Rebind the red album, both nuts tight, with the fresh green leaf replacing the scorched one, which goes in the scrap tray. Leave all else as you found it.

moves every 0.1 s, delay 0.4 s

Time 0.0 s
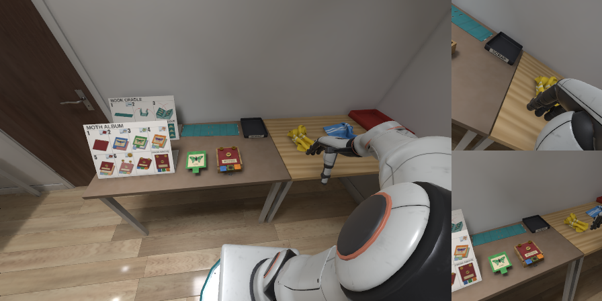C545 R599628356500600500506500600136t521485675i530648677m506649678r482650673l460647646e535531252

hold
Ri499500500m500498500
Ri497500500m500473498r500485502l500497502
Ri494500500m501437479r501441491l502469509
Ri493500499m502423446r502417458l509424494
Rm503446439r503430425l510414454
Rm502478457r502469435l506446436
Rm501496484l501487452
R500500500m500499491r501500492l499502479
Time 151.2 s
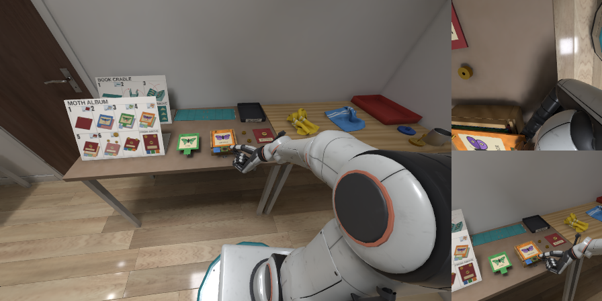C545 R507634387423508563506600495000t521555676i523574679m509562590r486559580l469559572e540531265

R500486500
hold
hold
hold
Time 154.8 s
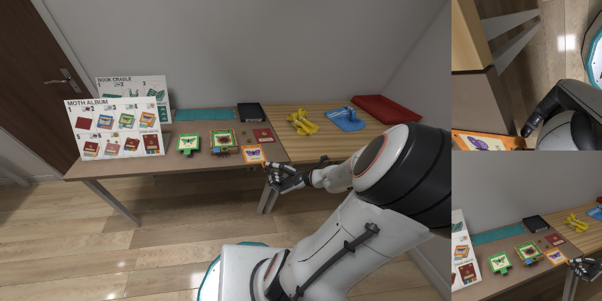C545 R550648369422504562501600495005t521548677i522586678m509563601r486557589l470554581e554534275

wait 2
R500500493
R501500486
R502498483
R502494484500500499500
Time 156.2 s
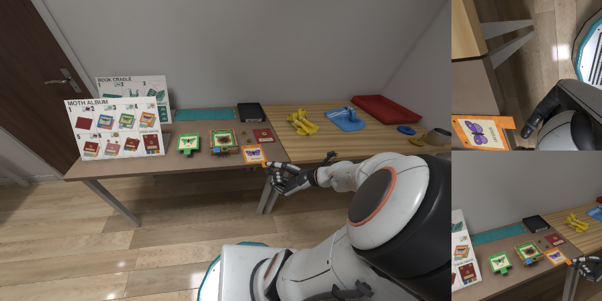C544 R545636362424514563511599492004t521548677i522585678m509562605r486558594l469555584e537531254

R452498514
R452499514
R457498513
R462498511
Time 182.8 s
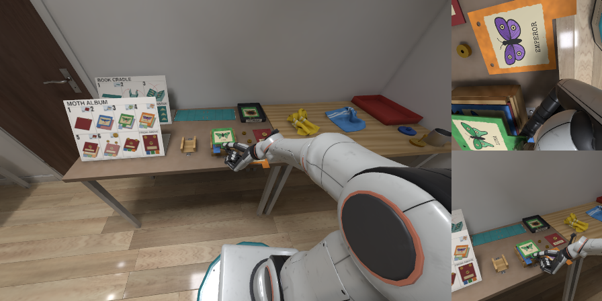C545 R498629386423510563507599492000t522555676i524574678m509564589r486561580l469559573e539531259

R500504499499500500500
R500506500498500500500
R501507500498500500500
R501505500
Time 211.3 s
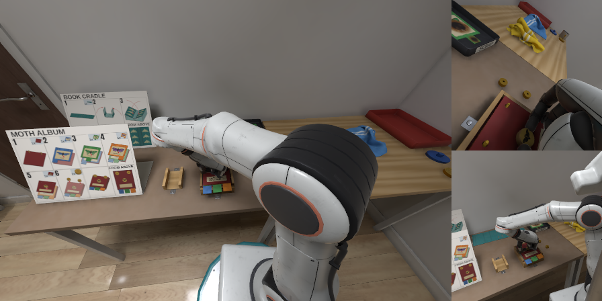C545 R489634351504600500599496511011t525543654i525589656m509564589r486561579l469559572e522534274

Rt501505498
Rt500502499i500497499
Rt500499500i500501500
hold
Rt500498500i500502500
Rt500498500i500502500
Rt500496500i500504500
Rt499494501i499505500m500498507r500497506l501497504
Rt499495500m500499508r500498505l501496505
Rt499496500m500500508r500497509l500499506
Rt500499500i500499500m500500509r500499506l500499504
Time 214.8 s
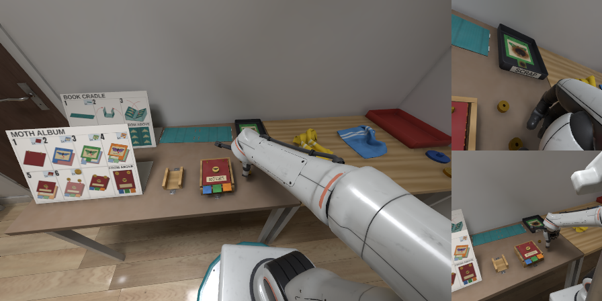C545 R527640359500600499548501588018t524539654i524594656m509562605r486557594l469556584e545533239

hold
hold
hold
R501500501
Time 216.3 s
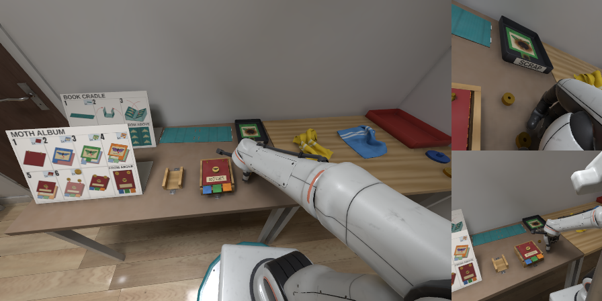C545 R528648359500600499549501587018t524539654i524594656m509562605r486557594l469556584e543532243

Rt500502500i500498500
Rt501505500i501496500
hold
Ri500496501
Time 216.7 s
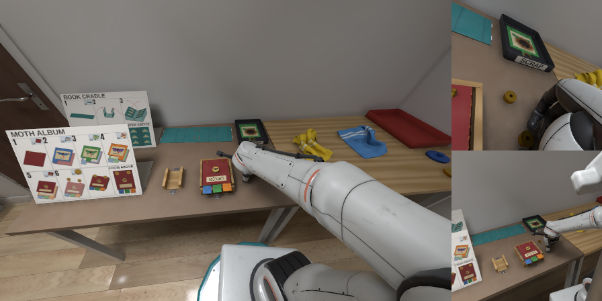C545 R528649359500600500549500587018t524539654i524594656m509562605r486557594l469556584e543532243

R500501500t500502500i500496501
Ri500496501
Rt500502500
Rt500500499i500499499
Rt501504498i501495498m500500496r500501497l501500497
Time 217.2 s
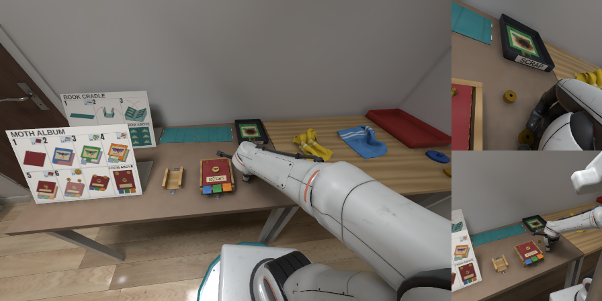C545 R528649359500600500549500587011t525544655i525590656m509562605r486557594l469556584e543532243

Rt501508496i502492496m500499495r500500496l501501496
Rr500500496
Rt500509497i501491497m500500495r500500496l501501496
Rm500500495r500500496
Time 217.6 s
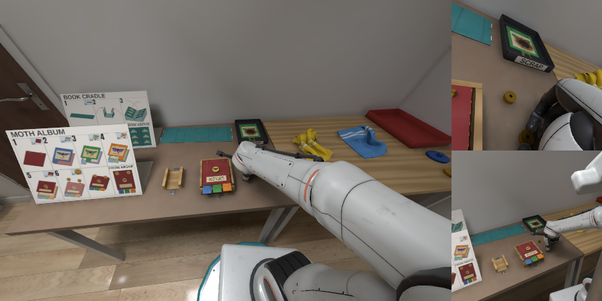C545 R528649360500600500549500587010t525544654i525588656m509562605r486557594l469556584e543532244

Rt501509497r500500496l501501497
Rm500500496r499501496l500501497
R501499499m500500496r499501496l500501497
R501489499
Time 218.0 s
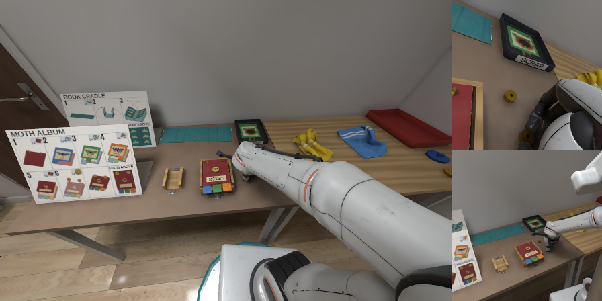C545 R528649359500600500549500587007t524545654i525586655m509561598r486557588l470557579e543532244

R500476500m500501496r500501497l500501497
R499461501
R497454501500501500500
R489460502500505500500m500502499r500502498
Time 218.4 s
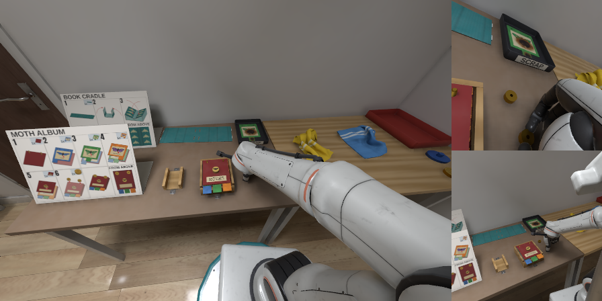C545 R528648359500600499549501587007t525546654i525586656m509561593r486558583l470558575e544532242

R479472504499510500500
R471486507499514500500
R465494509499516500500
R462499509499517500500
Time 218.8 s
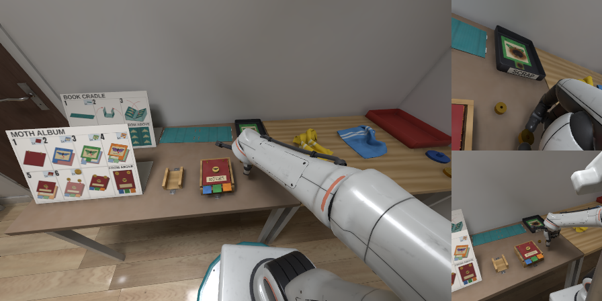C544 R527632360500600500550500586007t525546654i525586656m509563590r486559581l469559573e546533236

R462500509499517500500
R466501508499516501500
R470501507500514501500
R478500505500510501500
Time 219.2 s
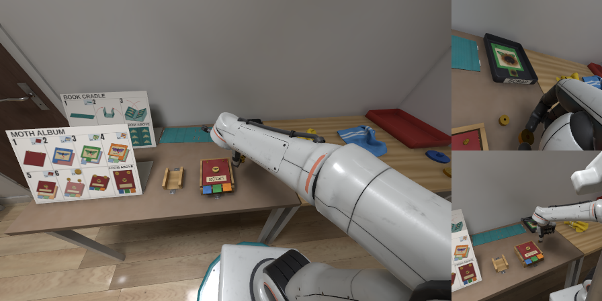C545 R514626363500600500568500573008t525546654i525586656m509564589r486560580l469559572e543531251

R486500502499506501500
R495499501
hold
R501499500
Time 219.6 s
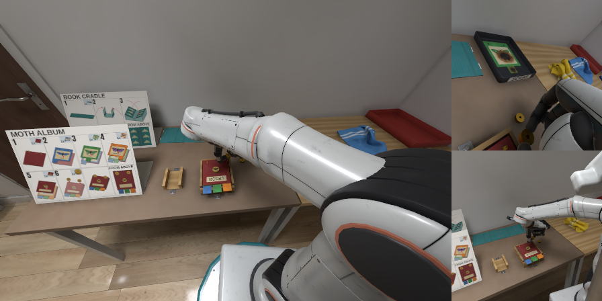C545 R500626366501600500583499556008t525546654i525586656m509564589r486560580l469559572e533531264

hold
R501501499
R501506499
R500512498
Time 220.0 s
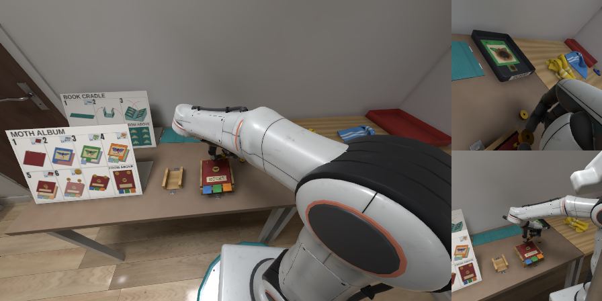C545 R497626366500600499585500553008t525546654i525586656m509564589r486560580l469559572e532531266

R500512499
R501508499
hold
hold
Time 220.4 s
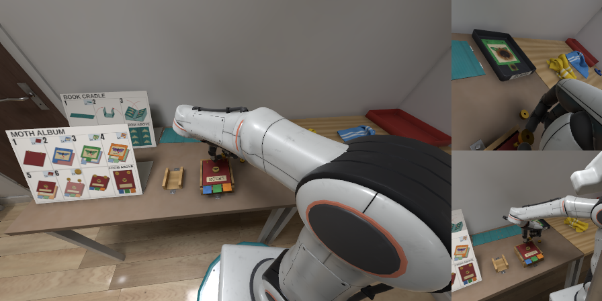C545 R497628366500600499585500553008t525546654i525586656m509564589r486560580l469559572e532532267

hold
hold
hold
R500500500
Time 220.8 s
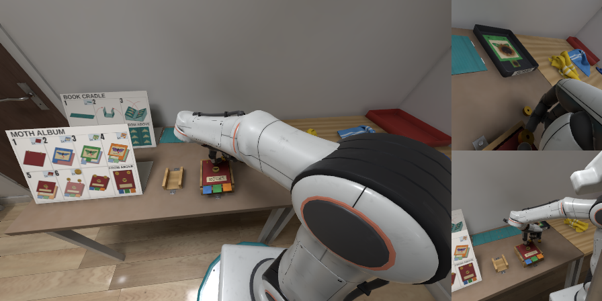C545 R497632366500600499585500553008t525546654i525586656m509564589r486560580l469559572e531532267

hold
R500502500
R501503500
R501504499
R501504499
R501503499
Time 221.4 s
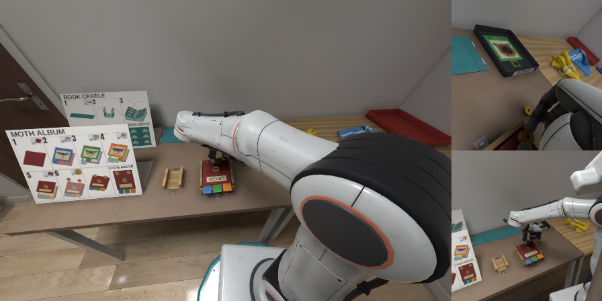C545 R497632366500600499585500553008t525546654i525586656m509564589r486560580l469559572e531532268

R501498499
hold
hold
hold
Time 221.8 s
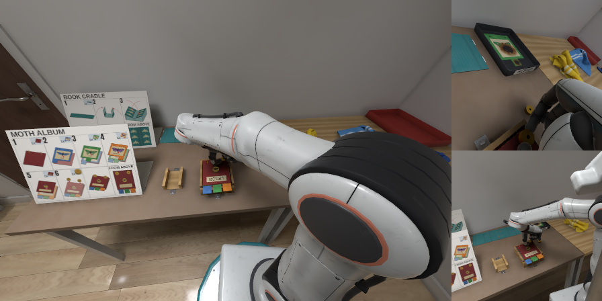C545 R497634366500600500585500553008t525546654i525586655m509564589r486560580l469559572e531532268

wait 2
R500499500500508500500
R500499499501516500500
R500499499501518500500
R500499499500518500500
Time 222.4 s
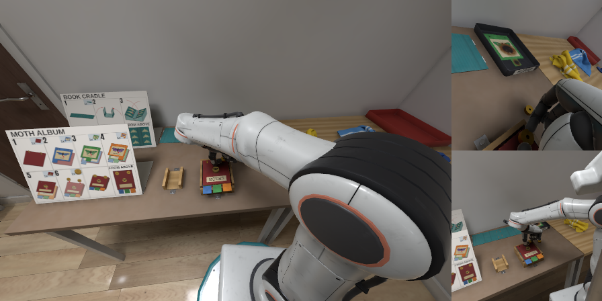C545 R497633366500600499585500553008t525545654i525586656m509564589r486560580l469559572e531532268

R500499500499518500500
R500499500499521501500
R500500500500534501500t502508497r499501499
R499500500500548501500
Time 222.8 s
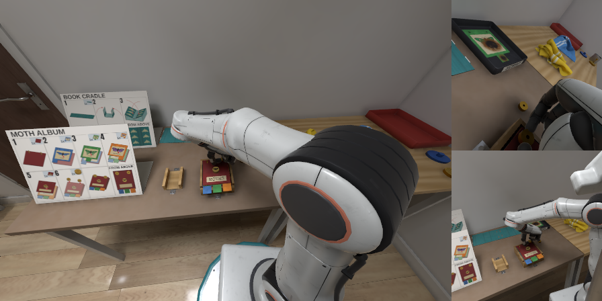C545 R497633366500600501595499530008t524546654i525586656m509564589r486560580l469559572e526533274

R499500501499553501500
R500500501499555501500
R500500501499554501500
R500500501499554501500
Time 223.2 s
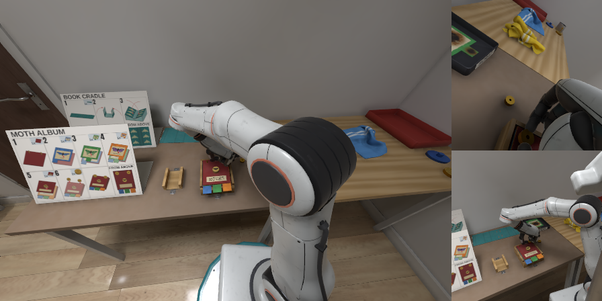C545 R496633366500600501598500480008t525545654i525586656m509564589r486561579l469559572e519538286

R501500502499553502500
R501499502500550502500t501506498i501494498
R502498501500533502500t500502499i500498499
R502498501500510502500t500499500i500501500
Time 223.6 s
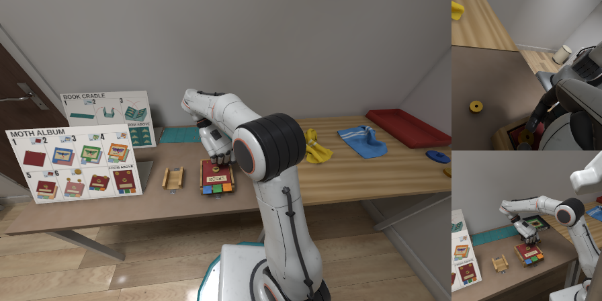C545 R495633366501600501551500414009t525545654i525586656m509564589r486561579l469559572e518546301

R502498499500484502500t500499500
R502499498500462501500t501498500i500501500
R501499498501450500500t500497500i500501500
R501499498501445499500
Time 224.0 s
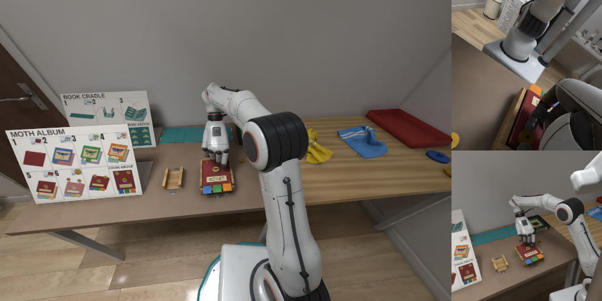C545 R495633367501600500505500400010t524545654i525588656m509564589r486561579l469559572e522547305

R502498497500445498500i500501499
R502498497500444498500
R502498498501446499500
R502499498501445499500t500503500i500500501m500498515r501497511l500496511
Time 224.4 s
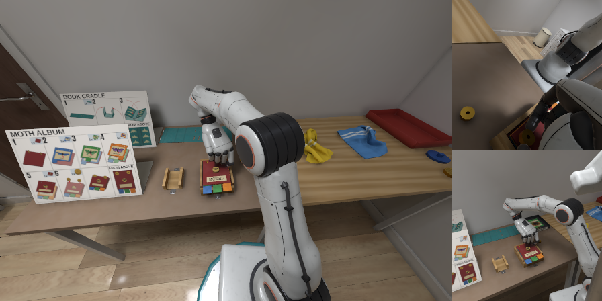C545 R495633366499600501566501425014t525542654i525590656m509564589r486561579l469559572e517544299

R502498499501445499500t500502500i500501501m499498516r501496515l500496512
R502498499501445499500t500505499i500498499m499499511r501498511l500498509
R502498499502461499500t500503500i500497500m500500504r500500505l501500503
R502498498502483500500t500501500i500498500m500500501r499500501
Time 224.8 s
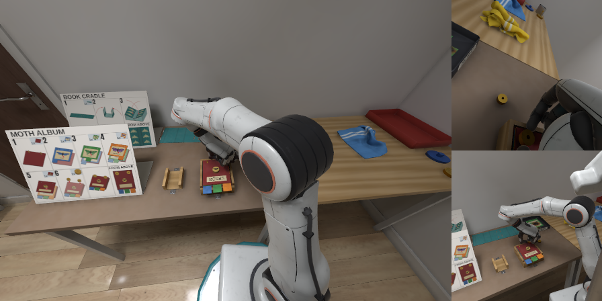C545 R496633366499600499600501498014t525542654i525590656m509563593r486559582l469558575e521536282

R501499499501512500500t500504498i501495498m500500497r499500497l501501498
R500499499501538500500t500508497i501491496m500500495r500500496l501501496
R499501500500552500500t501509496i501492496r500500496
R499501500499556501500t502510497i502492497m500500496r500500496l501501496
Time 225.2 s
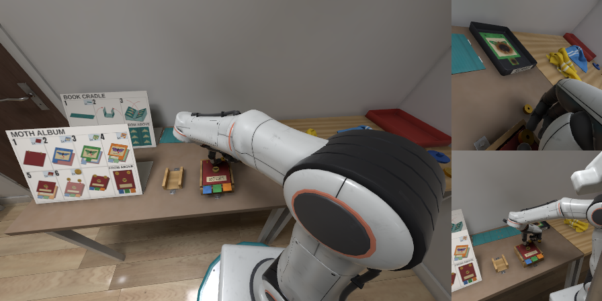C545 R497633366500600500585500553009t525545654i525589656m509562605r486557594l470555584e531532268

R499501501499556501500i501492497m500500496r500500496
R500500501499555501500m500500496r500501496l501501497
R500501502499555501500m500500496r500501496l500501497
R500501502499555501500t502508497m500500496r500501496l500501497
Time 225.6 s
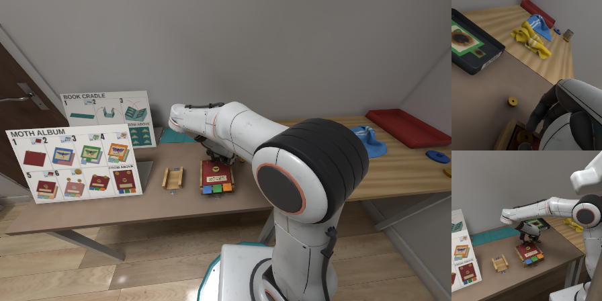C545 R496633366500600501599500486007t524546654i525587655m509562599r486557589l470557580e520537284

R501501501499555501500i501493497m500500496r499501496l500501497
R502501501499553502500i501494498m500501497
R502500501499539502500t501504499i500497499m500500499r500500499
R502500501500519502500t500501500i500500501m500500502r501499502l500499502
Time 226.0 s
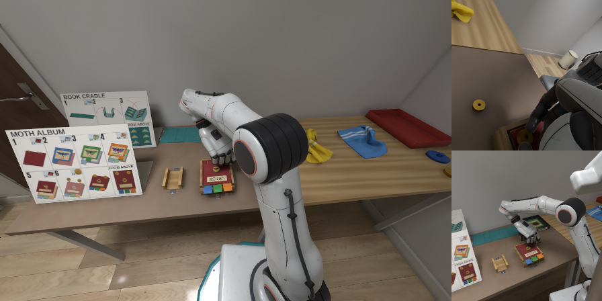C545 R495633366501600501557501418006t524547654i525587655m509562594r486558584l470558575e518545300

R502500499500492502500t500499500i500501500
R502500498500467501500t501498500i500501500m500500502
R501501498500453500500t501498500i500502499
R501500497500448499500t500498500
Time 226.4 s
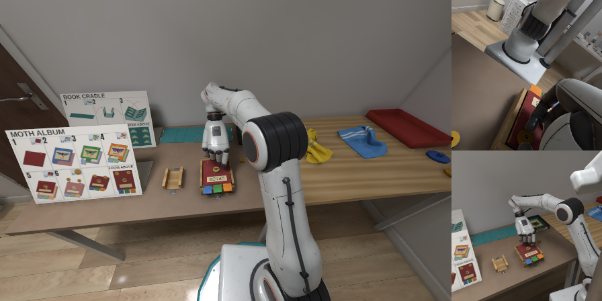C545 R495633367501600500504500400007t523546654i525588656m509562592r486558582l469558574e522547305

R501499497500444499500
R502498498501445499500
R502498498501445499500m500500503r499500502l501500502
R502498498501444499500
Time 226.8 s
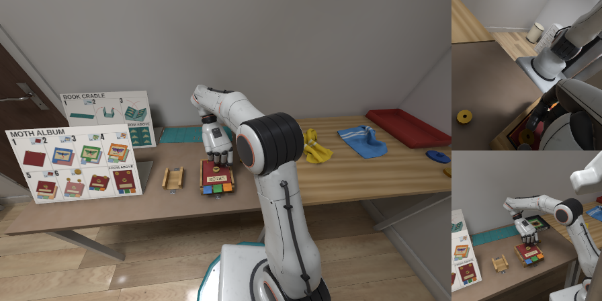C545 R495633366499600500561500421011t524544654i525590655m509562594r487557584l469558576e517545300

R502498498501445498500t501504500i500497501m500500511r499500510l501498509
R503498499501445499500i500500501
R502498499501456499500t501502500i500499500m500500506r500500506l500499505
R502498499501476500500t501504498i501496498m500500498r500501498l500500498
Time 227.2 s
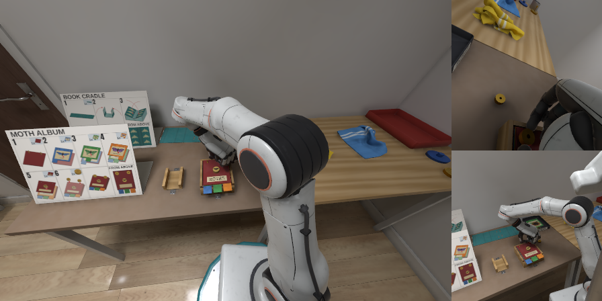C545 R496633366499600500600501492012t524543654i525591655m509562596r486557585l470558577e521537283

R501499499501502500500t500508496i501492496m500500495r500500496l501500496
R501499499501531500500i501492496r500500496l501501496
R499499500501549500500t500509497i501492497m500500495r500500496l501501496
R499500500500555500500m500500496r500500496
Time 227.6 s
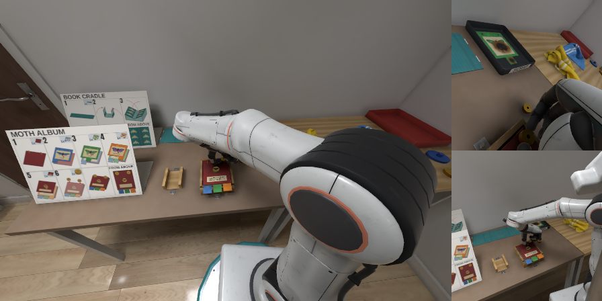C545 R497633366500600499585500552009t525546654i525590656m509562604r486557593l470556584e530532268

R499500500499556501500t502509497m500500496r500501496l500501497
R500501500499555501500t502510497i501492497m500500496r500501496l500501497
R500501500499555501500m500500496r500501496l500501497
R500501501499555501500m500500496r500501496l500501497
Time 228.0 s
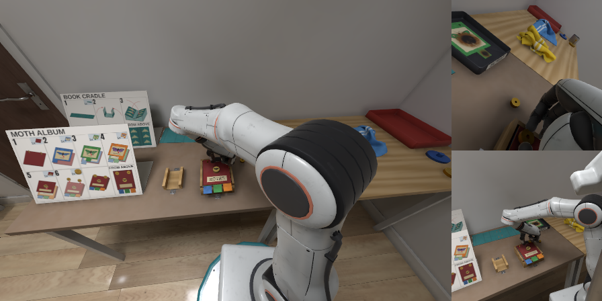C545 R496633366500600501600500493007t523547654i525588655m509562597r486557587l470557579e521537283

R500500501499555502500m500501497l500501497
R501500501499554502500t502509496m500501497r499501497
R501499501500544502500t502505498i501495498m500501499r500501499
R501499501500525502500t500501500i500499500m500499501r500500501l500500501
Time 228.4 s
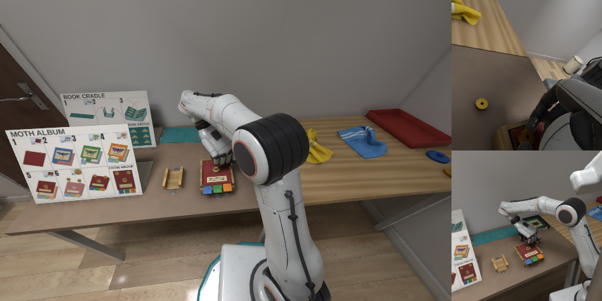C545 R496633366501600501562500422006t523547654i525588656m509562592r486559582l469558575e517545299

R501499500500508502500t500499500i500501500m500499502
Rt500498500i500501500
Rt500498500i500502500
Rt500498500
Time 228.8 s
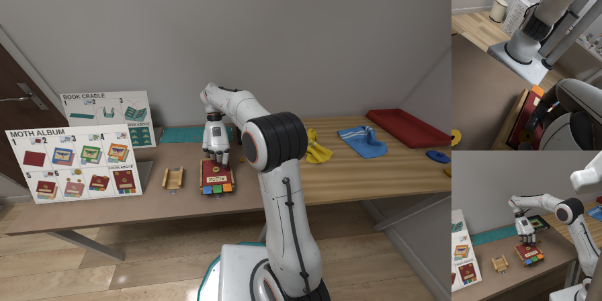C545 R495633367501600500504500400007t524547654i525589656m509563590r486559581l469559573e522547305

hold
hold
hold
hold
R501498498
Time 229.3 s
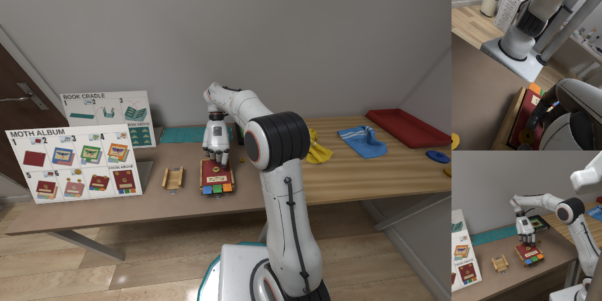C545 R495633367500600500503500400011t523544654i525591656m509562592r486559582l469559574e523547305

hold
Rt501498500m500500505r500499503l501498503
Rm500500509l500499504
R500500499500499500500m500500509r500499508l501497507
R500500499500483500500m500500507
R501500498500463500500m500500505r500499506l501499505
R500499497501451499500
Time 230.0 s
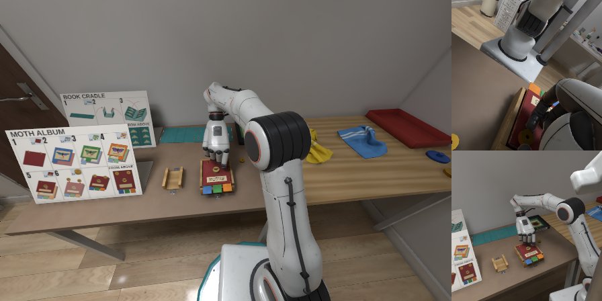C545 R495633367500600500503500400012t524543654i525591656m509562595r486558583l469558576e523547305

R500499497501447499500r500500503l500500502
R501499497500445498500
R502499497500445498500
R502499498501445498500l501500501
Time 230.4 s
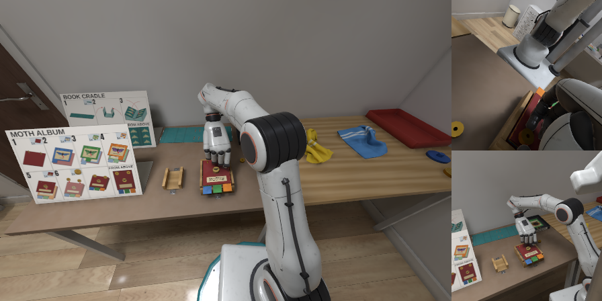C545 R495633366499600500539500408013t524542654i525591656m509561604r486557591l470556583e518546301

R502498498501445498500m500500501
R502498498501445499500t500502500
R503498499501446499500t500503499i500497499m500500499l500500499
R503498498501460499500t501506498i501494498m500500496r499500496l500500497
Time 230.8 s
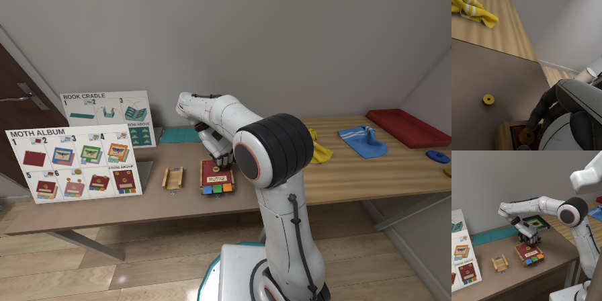C545 R496633366499600500594501466013t524542654i525592656m509561605r486557593l469555584e519539287

R502498498501482500500t501509497i501491497m500499495l501500496
R501499499501509500500i501492497m500500495r500500496l501501496
R500499499501536500500t500508498i501492497m500500495r500500496l501501496
R499500500500551500500i501492497m500500495r500501496
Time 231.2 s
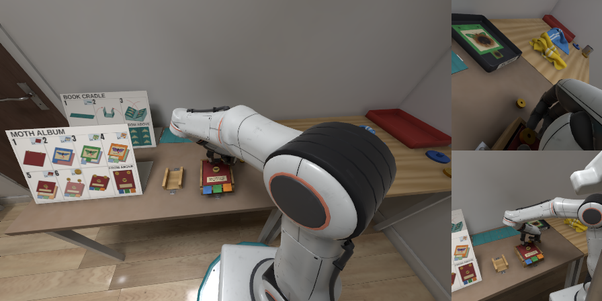C545 R497633366500600499589500545011t524544654i525591656m509561605r486557593l470555584e530532269

R499501500500555501500t501508497m500500496r500501496l500501497
R499501500499555501500t501509497i501491497m500500496r500501496l500501497
R500500500499555501500m500500496r500501496l500501497
R500501500499556501500
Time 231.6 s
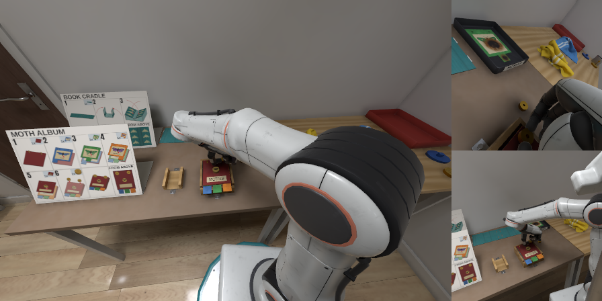C545 R497633365500600501598500520006t524547653i525588655m509561598r486557587l470557579e523535279

R500501500499555501500m500501497r499501497l500501497
R500501500499555501500t501508497i501493497m500502498r499502498
R501500500499554502500t501507497m500502498r499502498l500501498
R501500500499542502500t501504499i501497499m500501500r500501500l501500500
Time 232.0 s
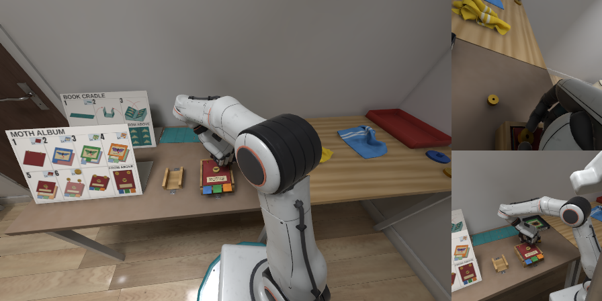C545 R496633366500600501581501441006t524547654i525588656m509561592r486558583l469558575e517543296

R501500500500520502500t500501500i500500501m500498501r501499501l500499501
R501500499500494502500t501500500i500501500
R501500498500468501500t500499500i499502500m500499501r500499501
R500500497500452500500t500498500i499502500
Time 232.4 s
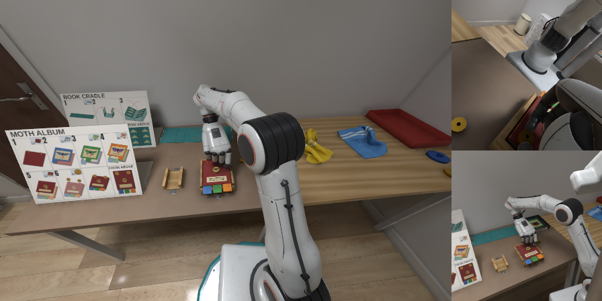C545 R495633366501600500513500401008t524546654i525587656m509563590r485560580l469559573e522547304

R500499497501446499500i500502500
R502499497501445499500
R502499498500446499500
R502498498500445498500t500499500m500500503r500499502l501500502
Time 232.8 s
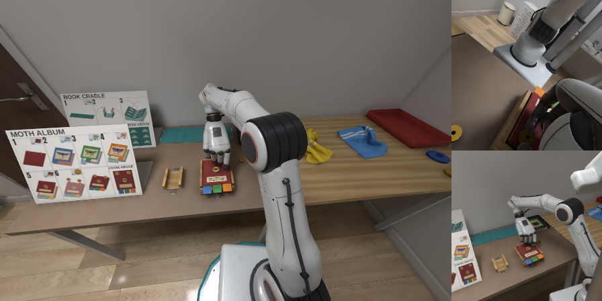C545 R495633366499600500535500406010t524544654i525590656m509561591r486559581l469558574e519546302

R502498498501444498500m500500508r500499506
R503498498501445499500t500503500i500496500m499500514r500499512l501498511
R503498499501445499500i500498499m500501510r500500509l501498509
R502498499501455499500t501507498i501495498m500501502r500501502l501499504
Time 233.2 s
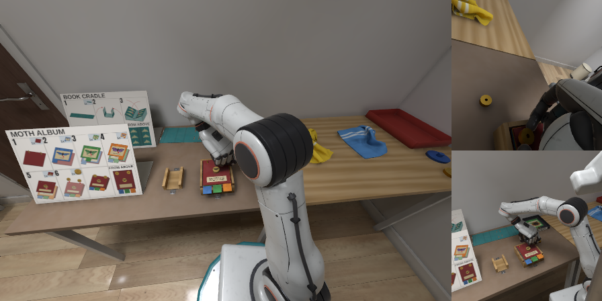C545 R496634366499600500592501462012t524543654i525591656m509562591r486558582l469558574e518539288

R502498498501476500500t501509497i501492496m500500495r500500496l501501496
R501498499501503500500i501491496r500500496l501501496
R500498500501531500500t501508497m500500495r500500496l501501496
R499500500501549500500i502491497m500500496r499500496l500501497
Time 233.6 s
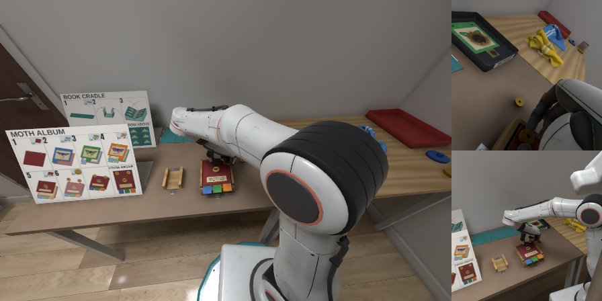C545 R497634366500600499591500542009t524545654i525590656m509562604r486557593l470556584e529532270

R499501500500554500500t501509497m500500496r499501496l500501497
R499501500499555501500m500500496r500501496l500501497
R499501500499555501500m500500496r500501496l500501497
R500501501499556501500t502508497i501492497m500501496r500501496l500501497
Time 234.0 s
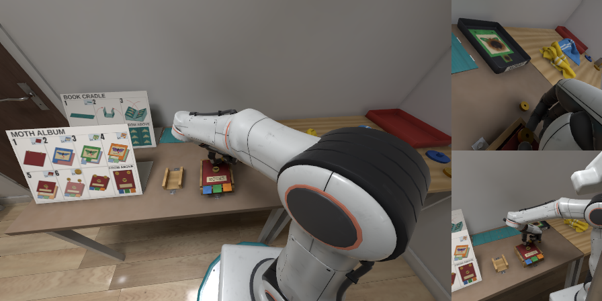C545 R497633365500600500597500524006t524547654i525588655m509562598r486557587l470557578e524535278

R501501501499555501500t502507497i500494497m500501497l500501497
R501500501499555501500i500495498m500502498r499502498
R501500501499554502500t502507497m500502498
R502499501500546502500t501504499i500497499m500500499r500501500
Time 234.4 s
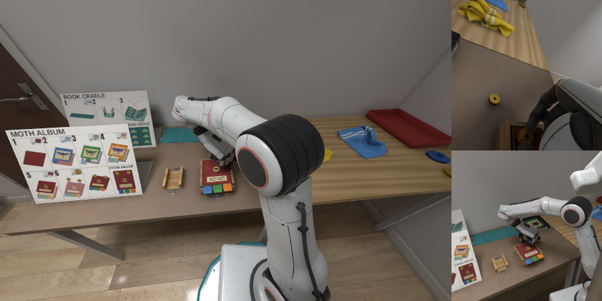C545 R496633365500600501583500444006t523547654i526587656m509562592r486558582l469559574e517543295

R502499500500526502500t500501500i500499500m500499501r500499501l500500501
R502499499500500502500t500499500i500501500
R502499498500473501500t501499500i500502500r500499500
R501499498500454501500t501498500i500502500
